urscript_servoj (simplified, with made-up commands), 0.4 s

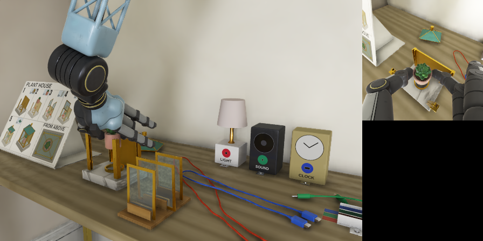R joints 31 74 20 121 157 50 -121, 689 -2 134, 72 26 -65, 35 -94 0, 41, tips 0 -34 176, 30 110 169, 0 31 178, -30 110 169. Torso joints 809. Camera 66 -447 318, 92 35 -19, 36 -93 0
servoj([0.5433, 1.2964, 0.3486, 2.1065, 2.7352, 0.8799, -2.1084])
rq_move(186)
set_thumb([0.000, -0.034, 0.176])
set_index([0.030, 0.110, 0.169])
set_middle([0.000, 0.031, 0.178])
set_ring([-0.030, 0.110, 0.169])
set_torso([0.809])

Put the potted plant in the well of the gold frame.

servoj([0.5382, 1.3961, 0.3307, 2.0281, 2.7078, 0.8972, -2.1155])
rq_move(211)
set_thumb([0.000, -0.030, 0.175])
set_index([0.030, 0.114, 0.166])
set_middle([0.000, 0.024, 0.176])
set_ring([-0.030, 0.114, 0.166])
